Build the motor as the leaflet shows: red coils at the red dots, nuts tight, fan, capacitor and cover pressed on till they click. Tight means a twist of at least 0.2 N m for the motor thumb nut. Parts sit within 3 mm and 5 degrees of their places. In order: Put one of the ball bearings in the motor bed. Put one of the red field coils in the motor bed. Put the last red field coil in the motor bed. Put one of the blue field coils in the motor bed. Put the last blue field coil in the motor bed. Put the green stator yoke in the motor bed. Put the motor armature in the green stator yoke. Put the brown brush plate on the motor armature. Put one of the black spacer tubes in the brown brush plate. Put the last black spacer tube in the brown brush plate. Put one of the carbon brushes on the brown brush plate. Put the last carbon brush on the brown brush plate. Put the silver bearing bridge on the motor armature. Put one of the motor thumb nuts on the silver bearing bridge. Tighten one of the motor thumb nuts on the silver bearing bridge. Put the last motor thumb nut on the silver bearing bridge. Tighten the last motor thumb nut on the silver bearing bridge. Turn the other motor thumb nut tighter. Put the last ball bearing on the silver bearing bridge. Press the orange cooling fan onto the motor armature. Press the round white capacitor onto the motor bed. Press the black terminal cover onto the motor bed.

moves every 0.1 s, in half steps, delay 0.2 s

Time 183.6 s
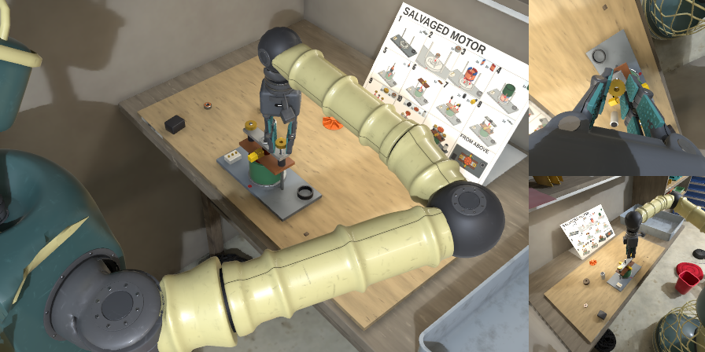C544 R499721505500600501401500512024e567677406

R498518501
R498510501
hold
hold
hold
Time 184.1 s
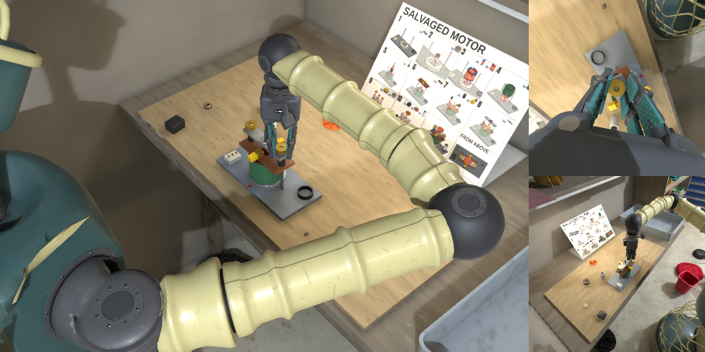C544 R499724504500600500401500512024e567678406

hold
R499500503500516500500
R499500503500544500500e498500504
R499500503499572498500
R499500503499592498500e498488501
R499500503501604497500
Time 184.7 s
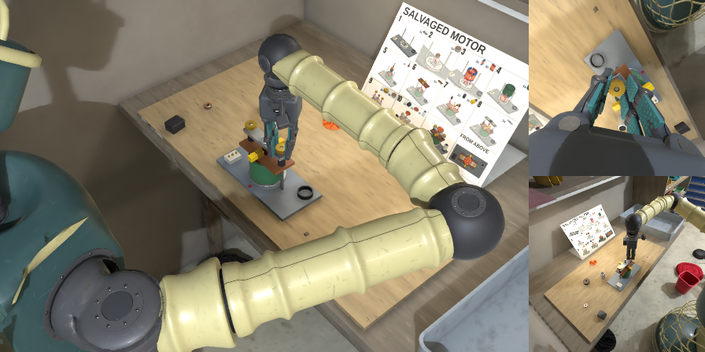C544 R499724504500600500405500533024e567678406

R499500503501606497500e499484498
R499500503500606500500e497488502
R500500500500606500500e497488499
R500500500500604500500
R500500500499604498500e497484499
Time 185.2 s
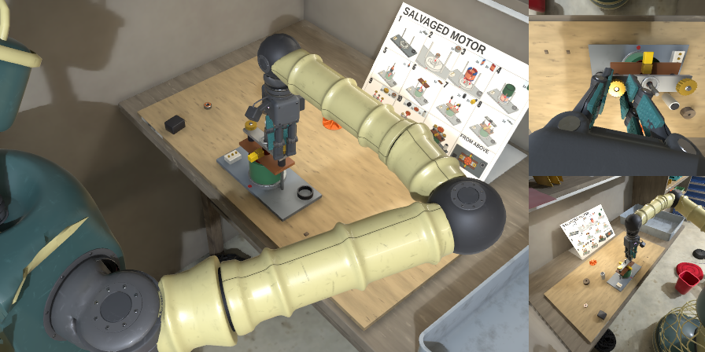C544 R499724504500600500472500596024e566674406

R500500500499604498500e498490501
R500500500500606500500
R500500500500604500500e498484497
R500500500499604498500
R500500500500604500500e496486501
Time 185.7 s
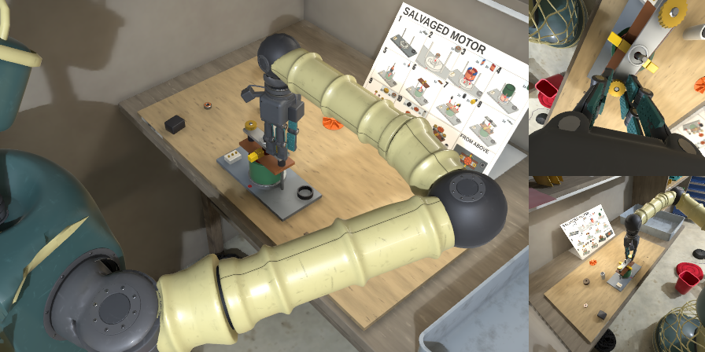C544 R499724505500600500556500583024e566670405

R499500498500604500500
R499500498500604500500e496484498
R499500498499604498500e497486499
R499500498499604498500
R499500498500604500500e494482499
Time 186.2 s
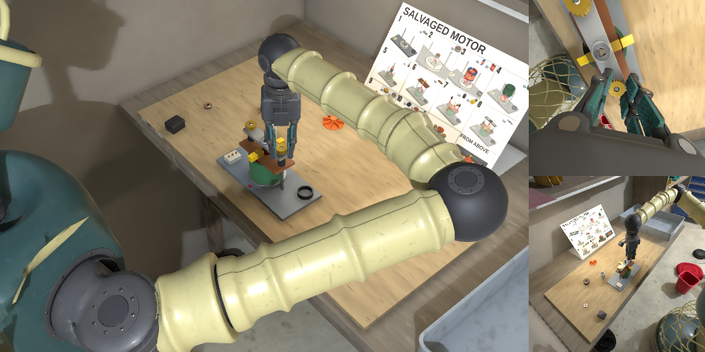C544 R499724505500600500600500500024e565665405

R499500498499604498500e498486497
R499500498499604498500
R499500498499604498500e494480499
R499500498499604498500
R499500498500604500500e493480500
